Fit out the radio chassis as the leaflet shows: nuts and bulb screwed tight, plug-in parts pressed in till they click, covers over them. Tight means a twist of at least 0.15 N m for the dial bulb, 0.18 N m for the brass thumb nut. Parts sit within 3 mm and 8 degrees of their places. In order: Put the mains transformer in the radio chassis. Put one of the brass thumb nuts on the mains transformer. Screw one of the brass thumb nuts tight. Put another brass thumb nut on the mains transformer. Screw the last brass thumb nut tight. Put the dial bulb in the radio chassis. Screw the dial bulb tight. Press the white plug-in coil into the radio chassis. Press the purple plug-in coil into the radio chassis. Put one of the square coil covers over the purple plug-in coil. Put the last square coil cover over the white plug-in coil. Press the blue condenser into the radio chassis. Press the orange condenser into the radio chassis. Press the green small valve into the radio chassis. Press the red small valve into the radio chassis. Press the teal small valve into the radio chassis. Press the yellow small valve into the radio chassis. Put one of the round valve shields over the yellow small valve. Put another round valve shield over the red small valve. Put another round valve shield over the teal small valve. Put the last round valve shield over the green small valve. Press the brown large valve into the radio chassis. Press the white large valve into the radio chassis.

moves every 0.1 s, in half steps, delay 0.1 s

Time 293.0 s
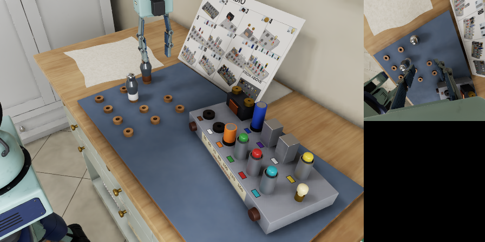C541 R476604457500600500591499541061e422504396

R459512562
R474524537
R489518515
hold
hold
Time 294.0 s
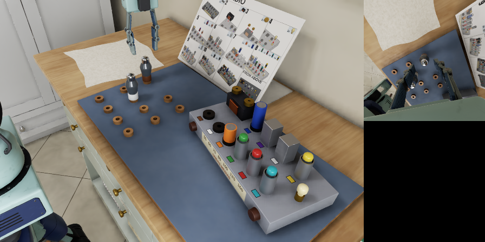C541 R468608469500600501591499541061e419508402

R502542500
R502556500
R500562500
R498558500
R498542500
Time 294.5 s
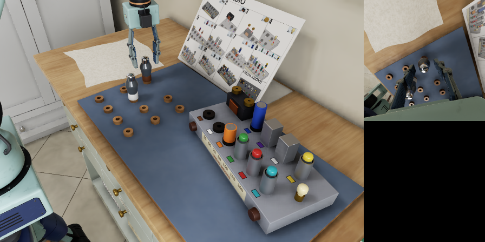C541 R468624469500600501591500541061e421513406

R500526500
hold
hold
R500500500
R500500500500500500460
R500500500500500500460
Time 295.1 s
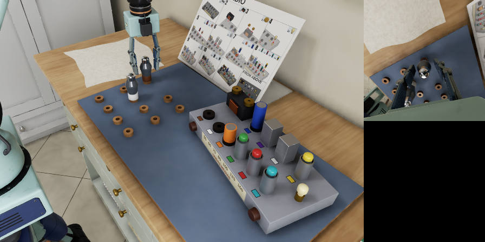C541 R468626469500600501591500541061e422514407

R500500500500500500460
R500500500500500500460
R500500500500500500460
R500500500500500500490
R500500500500500500490
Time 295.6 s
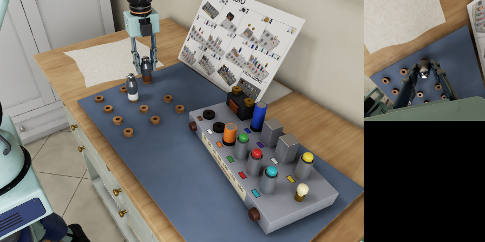C541 R468626469500600501591499541038e422514407

R500500500500500500490
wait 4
R500480500
R502458498
R509438488e491476480
R519432475
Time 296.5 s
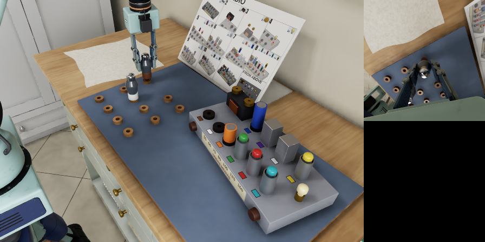C541 R468620469500600501591499541038e421510404

R538446454
R558464435
R566480421
R568486417
R568488417
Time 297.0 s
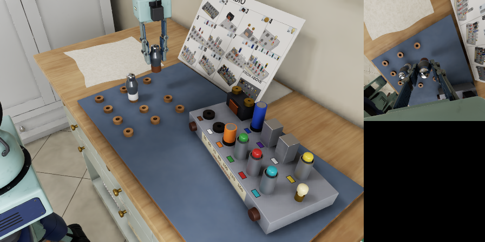C541 R484608451500600501591499541038e426503394

R571488416e523488473
R573488416e523492475
R571490416e527494475
R570488418
R571488416
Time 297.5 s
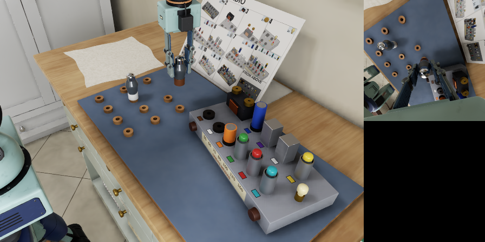C541 R501606430500600501591499541038e433500386

R571490416
R566494421
R547508444
R528520467
R513516487
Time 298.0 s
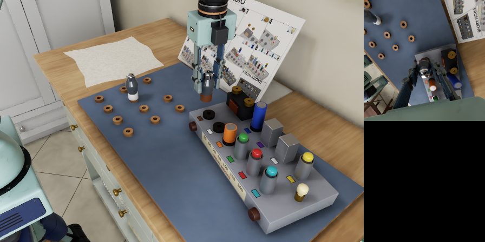C541 R517605410500600501591500541038e442501381

hold
hold
hold
R500508500
R498518500
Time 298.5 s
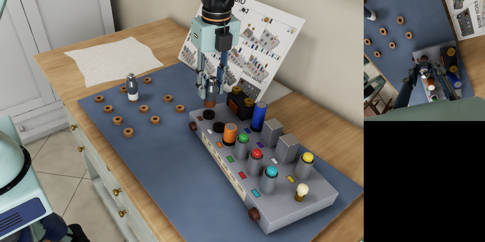C541 R518607409501600501591499541038e442502382

R498526498
R500530498e503510514
R500528500e503510514
R500524502
R500522500
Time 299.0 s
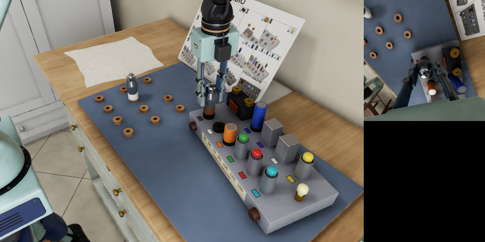C541 R518614409501600501591499541038e444504384

R500526500
R500530500
R500532500
hold
R498530500
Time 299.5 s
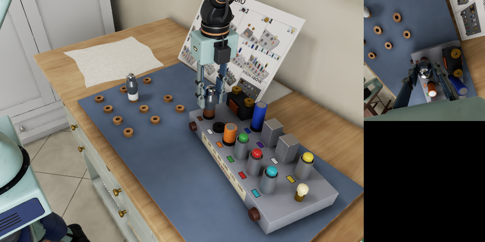C541 R518614409501600501591499541038e444504384

R498516500
R498502500
R498496500
R500494500
hold
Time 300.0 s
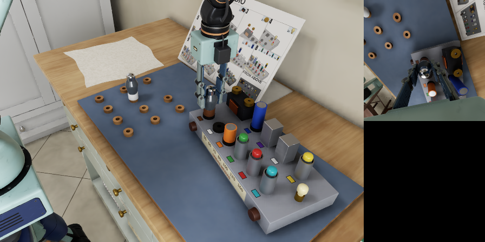C541 R518614409501600501591499541038e444504384

hold
R500496500498500500519
R498498500
R498502500
hold
hold
